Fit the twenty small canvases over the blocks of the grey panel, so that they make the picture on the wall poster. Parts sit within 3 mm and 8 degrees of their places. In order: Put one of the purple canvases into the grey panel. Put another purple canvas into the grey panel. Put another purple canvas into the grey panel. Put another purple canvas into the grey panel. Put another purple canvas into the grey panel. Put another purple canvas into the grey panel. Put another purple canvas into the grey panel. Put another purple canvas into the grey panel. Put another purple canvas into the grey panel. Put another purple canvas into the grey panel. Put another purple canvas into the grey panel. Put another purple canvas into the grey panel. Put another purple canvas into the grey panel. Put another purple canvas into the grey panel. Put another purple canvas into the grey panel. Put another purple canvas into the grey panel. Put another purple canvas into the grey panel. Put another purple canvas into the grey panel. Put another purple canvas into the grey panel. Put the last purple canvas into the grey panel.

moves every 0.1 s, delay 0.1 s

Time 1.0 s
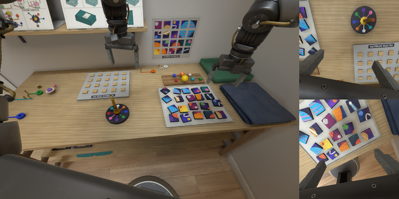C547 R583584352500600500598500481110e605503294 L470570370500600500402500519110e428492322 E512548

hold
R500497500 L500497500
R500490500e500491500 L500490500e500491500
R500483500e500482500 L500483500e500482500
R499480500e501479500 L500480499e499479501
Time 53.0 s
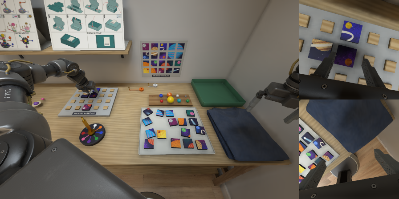C542 R615586321500600500588500453110e619505259 L390636417498592539600500506061e379551333 E529543

L546488462494485500500
L551492465494485499500
L553494467493485499500
L554496468493485498500
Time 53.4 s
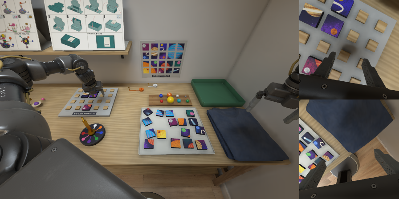C542 R615586321500600500588500453110e619505260 L408631403492595531597499526061e379548333 E529543

L556497469493485498500
L557498470493485498500e533488524
L558499471494485497500e538488525
L559500472494485497500e541485524
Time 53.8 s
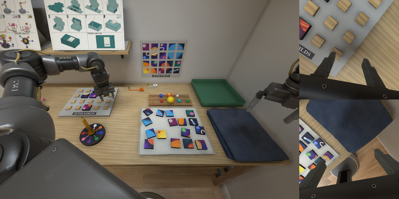C542 R615586321500600500588500453110e619505260 L430630391490597521589500545061e389545341 E529543

L558501473494485497500e542487522
L559500475494485496500e547487521
L559501475494485496500e546488518
L560501476495485496500e546491516
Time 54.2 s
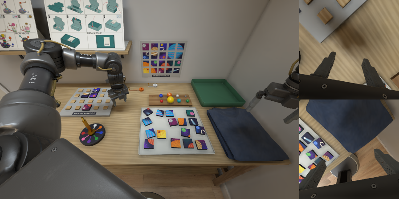C542 R615586321500600500588500453110e619505259 L453630381491599512578500562061e406540350 E529543

L559502476495485496500e545498514
L559503478496485495500e544503512
L560504479496485495500e543505510
L560504480496485494500e543505507
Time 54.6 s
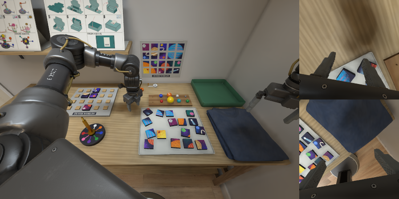C542 R615586321500600500588500453110e619505260 L474631373494600505566500575061e424538356 E529543

L560504481496485494500
L561505482497485494500
L561506483497486495500
L560507484497486495500
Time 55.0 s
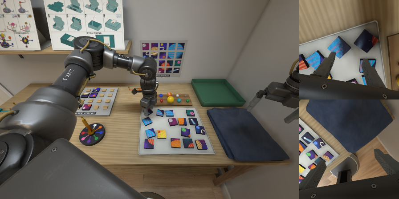C542 R615586321500600500588500453110e619504259 L501632364502600499547500588061e442540359 E529543

L562507485498485494500
L562509487498485493500e542511496
L562510489498485493500e544514493
L561511492499486494500e543515492
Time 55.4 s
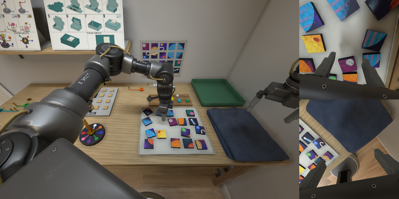C542 R615586321500600500588500453110e619505259 L526636359510599497528500596061e460546358 E529543

L560513494499485494500e543519490
L553513499500485494500
L541511502500486494500
L523507503
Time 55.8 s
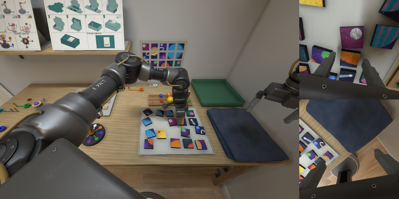C542 R615586321500600500588500453110e619505259 L548641357518598498508500600061e476552354 E529543

L508502502500497497500
hold
L499500500
L500500501501500500500
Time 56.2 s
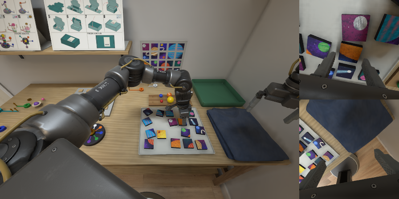C542 R615586321500600500588500453110e619505259 L552642358521598499503500600061e480555353 E529543

hold
hold
L500505500
L501511500
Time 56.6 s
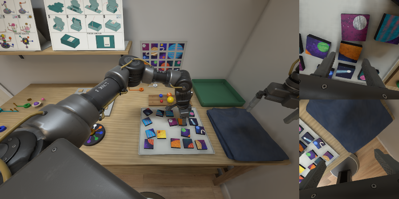C542 R615586321500600500588500453110e619505260 L552643358521598500502500600061e480555353 E529543

L501514500
L501513499
L500510499
L499506500
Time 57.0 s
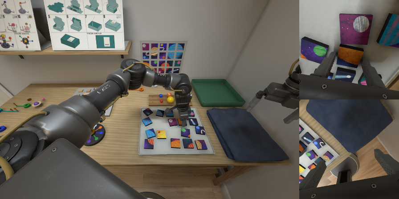C542 R615586321500600500588500453110e619505259 L552648358521598500502500600061e481558352 E529543

L499503501
hold
L500500500
L500500499500500500482
hold
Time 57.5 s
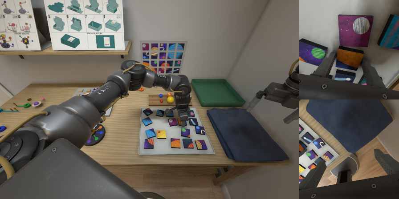C542 R615586321500600500588500453110e619505259 L552649358521598500502500600061e481560352 E529543

L500500500
hold
hold
hold
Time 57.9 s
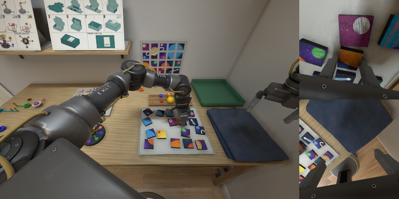C542 R615586321500600500588500453110e619505260 L552649358521598500502500600046e481560352 E529543

L500486500
L498472501500498500497
L487463510500491500500
Re500500500 L474465519500484500500e473476510
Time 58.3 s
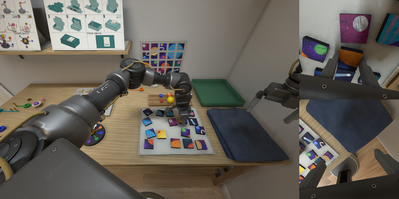C542 R615586321500600500588500453110e619505259 L552646358521598500502500600045e480557353 E529543

L462467526500480500500
L454470527499479500500
L450475525499479500500
L447478525500478500500e452484507
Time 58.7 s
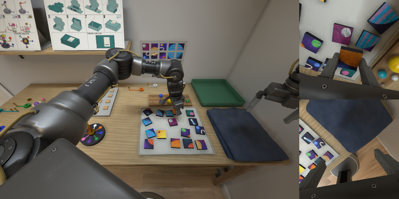C542 R615586321500600500588500453110e619505259 L539631366520598505477500597045e466548357 E529543

L445482522500478501500e452480504
L444483521500478501500e452480501
L443485520500479500500e451486499
L443488520500479500500e453485496
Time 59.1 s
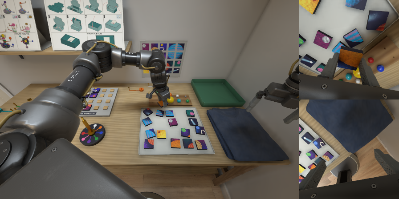C542 R615586321500600500588500453110e619505259 L517623376518598511449500586045e447542359 E529543

L441490520500479500500e454487494
L441491518500479500500e455491492
L440493517500479500500e456492490
L440493516500479501500e458490488
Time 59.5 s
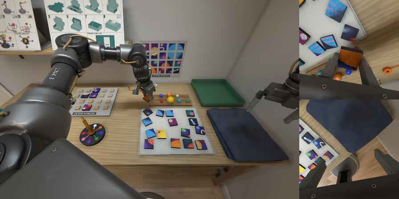C542 R615586321500600500588500453110e619505259 L497619382515598515429500571045e428537357 E529543

L440495515499479501500e460494487
L440496515500478500500e460500486
L439498515500478500500e461504485
L440499514500479500500e465505485
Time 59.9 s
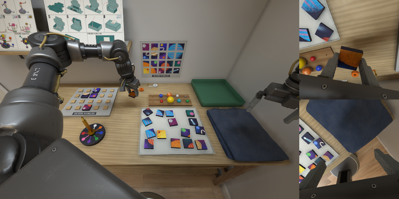C542 R615586321500600500588500453110e619505260 L470617390509598519410500543045e410535351 E529543

L439500513500479501500
L438500513500479501500
L439502512500480501500
L439503512500482500500
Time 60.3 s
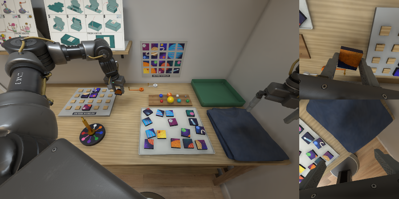C542 R615586321500600500588500453110e619505259 L449616394504598520402500519045e397537345 E529543

L438505511500488500500
L439505510e473508481
L440507509e477506482
L439508509
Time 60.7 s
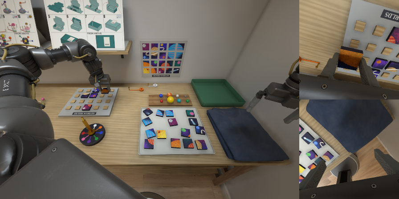C542 R615586321500600500588500453110e619505259 L424618399500598520400501498045e386541338 E529543

L439510508
L440510508
L441513507
L441515505
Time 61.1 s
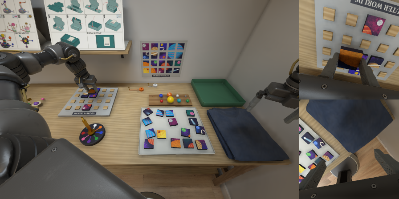C542 R615586321500600500588500453110e619505259 L397621402500598520400501498045e378545332 E529543

L441518503
L442520502
L444524500
L447526499
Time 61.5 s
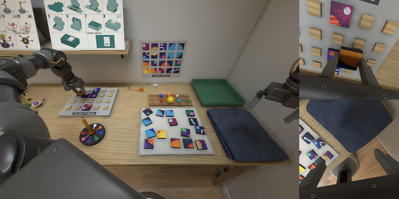C542 R615586321500600500588500453110e619505259 L373628404500598520400501498045e377548330 E529543

L456525497
L466522496
L482514497
hold
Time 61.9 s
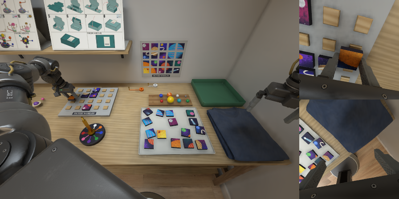C542 R615586321500600500588500453110e619505259 L357638403500598520400500498045e379553333 E529543

L500500500
hold
hold
L501502500
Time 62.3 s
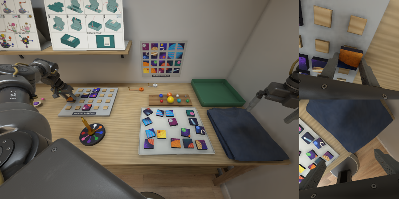C542 R615586321500600500588500453110e619505259 L353640402500598521400500498045e380554334 E529543

L502505499
L502508499
L501509499
L500508500
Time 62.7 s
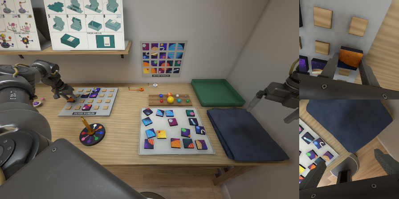C542 R615586321500600500588500453110e619505259 L354642402500598520400500498045e379555333 E529543

L500507500500500500511
hold
hold
hold
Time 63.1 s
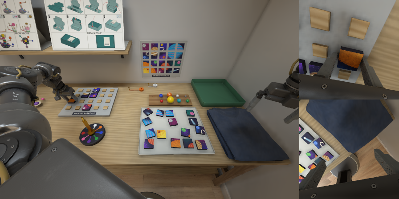C542 R615586321500600500588500453110e619505260 L354644402500598520400500498056e380557334 E529543

L500500500
hold
hold
L500486500
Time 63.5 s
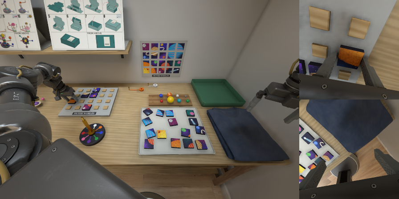C542 R615586321500600500588500453110e619505259 L354645402500598520400500498056e380557334 E529543

L503474499500501500504
L519470494498505500500
L537476487495509500500
L550482483493511501500
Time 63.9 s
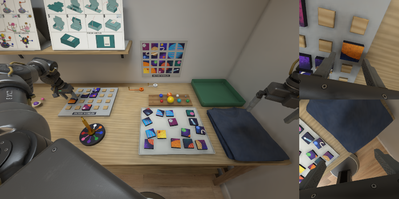C542 R615586321500600500588500453110e619505259 L356637401500598520400500501060e378553332 E529543

L556487481493512501500
L558492481493512501500
L558494480492512501500
L559496480492512501500e509493509
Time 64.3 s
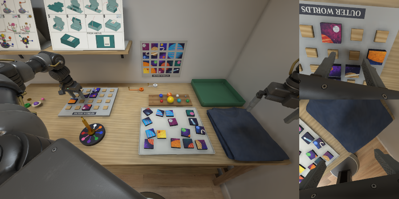C542 R615586321500600500588500453110e619505259 L377631395501599511401499516060e374550328 E529543

L560497480492512501500e513491513
L560498480492512502500e516492516
L559499480493512502500e520489518
L559501480493512502500e525489521
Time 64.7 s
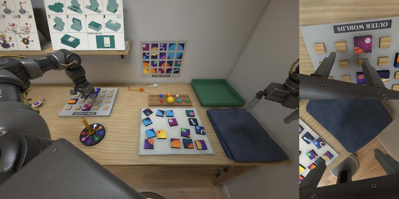C542 R615586321500600500588500453110e619505260 L400630387499600501405499533060e379547333 E529543

L559501480493512502500e530485523
L559502480493512503500e537486526
L557502481493512503500e541487526
L557504481493512503500e543490525
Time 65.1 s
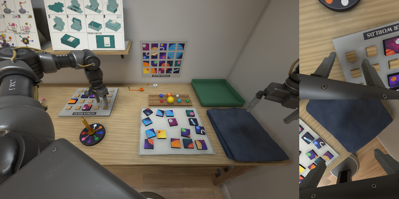C542 R615586321500600500588500453110e619505259 L424630380495600493412499548060e390542342 E529543

L558505480493512503500e551488525
L557504481494511504500e554489523
L557504482494512504500e557494521
L556506482495512504500e559500518
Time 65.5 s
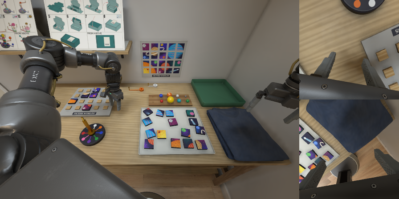C542 R615586321500600500588500453110e619505259 L446632372488598486421499562060e410537352 E529543

L557508481495512504500e564501515
L555509482495511505500e569497510
L556509482495512505500e572500506
L555511483495512505500e573506501
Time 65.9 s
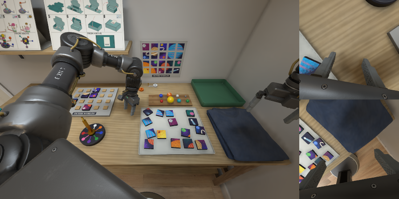C542 R615586321500600500588500453110e619505259 L469635365479596481432499574060e435537358 E529543

L553513483496512505500e569512497
L545514486496512505500e563513493
L535513489497511505500e555513490
L519509494498507503500
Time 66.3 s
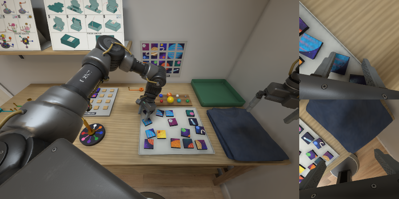C542 R615586321500600500588500453110e619505259 L489640359468593480446500584060e463540357 E529543

L507503497
L500500500
hold
L500500500500500500500
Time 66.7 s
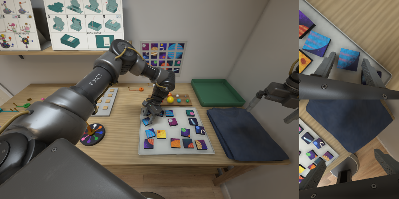C542 R615586321500600500588500453110e619505260 L495642357465591480451500587060e472542355 E529543

L500500500
L500503500
L499508501500499500500
L499513501
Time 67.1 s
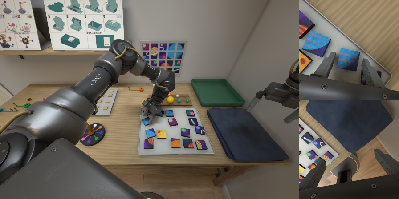C542 R615586321500600500588500453110e619505259 L495642357464591480451500587060e472543355 E529543

L499514501
L500512500
L500508500
L500504500
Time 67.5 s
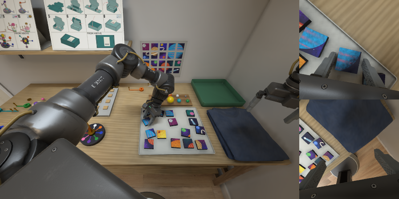C542 R615586321500600500588500453110e619505259 L494647358465591480450500587060e472547355 E529543

hold
hold
L500500500500500500483
hold
hold
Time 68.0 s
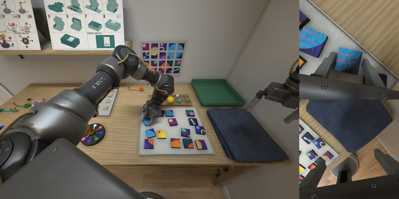C542 R615586321500600500588500453110e619505259 L494648358465591480450500587060e473547355 E529543

hold
hold
hold
hold
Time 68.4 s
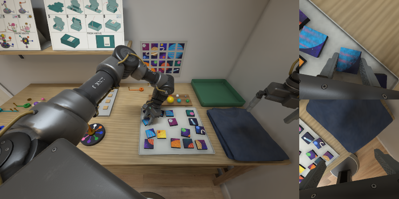C542 R615586321500600500588500453110e619505259 L494648358465591480450500587046e473548355 E529543

hold
L500486499500500500496
L498474500500502500500
L489470504500508500500
L479477507500516500500
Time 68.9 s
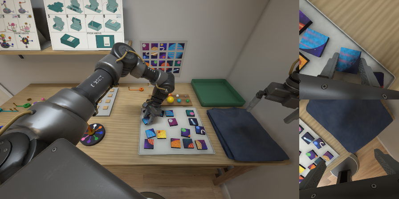C542 R615586321500600500588500453110e619505259 L494643358465591480451500587045e471544355 E529543

L470483511500520500500e483477501
L465486513500521500500
L462488515500521501500
L462489515500522501500
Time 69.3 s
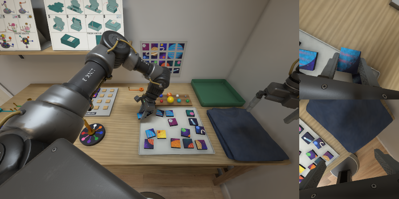C542 R615586321500600500588500453110e619505259 L484636362461592490474500596045e464535356 E529543

L463491516500522500500
L464493517500521500500
L463495518500521500500e470488499
L463495519500521501500
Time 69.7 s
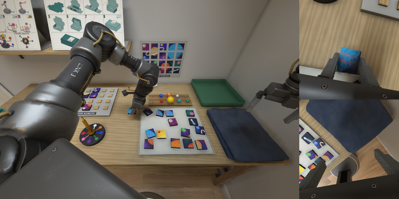C542 R615586321500600500588500453110e619505260 L469632368460591501503500600045e452529357 E529543

L464496519500522500500
L465497520500521500500e460497498
L465498520500521500500e455504498
L465499521500521500500e454505496
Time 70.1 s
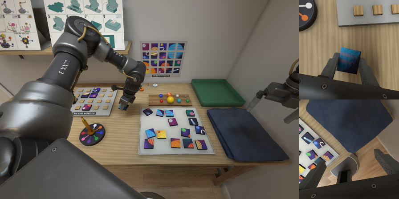C542 R615586321500600500588500453110e619505259 L454631376462591513532500595045e438526356 E529543

L467500522500522500500e453510494
L467501524501522500500e448514491
L469501524501521500500e449518489
L468502525501521500500e449519486
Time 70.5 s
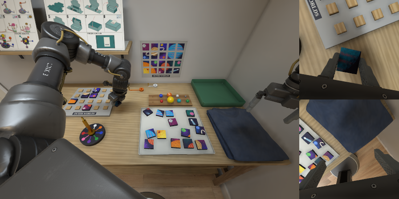C542 R615586321500600500588500453110e619505259 L441631384467592523559500581045e419530353 E529543

L470503526500522500500e454521485
L472504528500522500500e457525484
L474505530501522500500e462526484
L476507531501521500500e467526484
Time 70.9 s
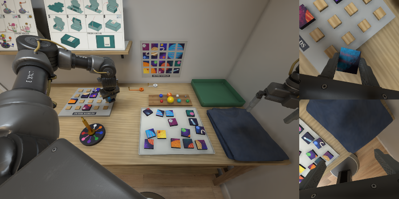C542 R615586321500600500588500453110e619505259 L429632395476592532580500560045e401538347 E529543

L480509533500522500500e477522488
L483510534500522500500e486514492
L489510535501522500500
L495510533501522500500
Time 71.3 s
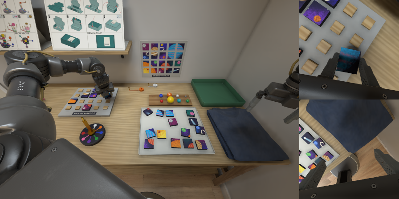C542 R615586321500600500588500453110e619505259 L420635407486592537594500535045e391546343 E529543

L501509529501522500500e503510503
L503508523500521500500e503512503
L504505513500514499500e502508502
L503502505e501503501
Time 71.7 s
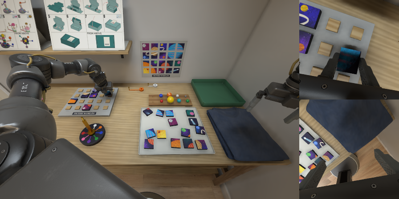C542 R615586321500600500588500453110e619505259 L419639419497591540600501507045e391550343 E529543

Le500500500
hold
hold
hold
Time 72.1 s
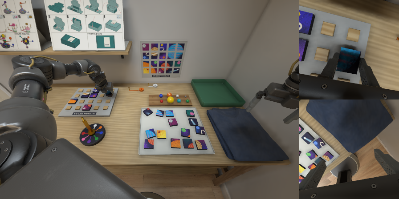C542 R615586321500600500588500453110e619505260 L419640420500591541600500502045e392551343 E529543

L500503500
L501506499
L501508499
L501509499
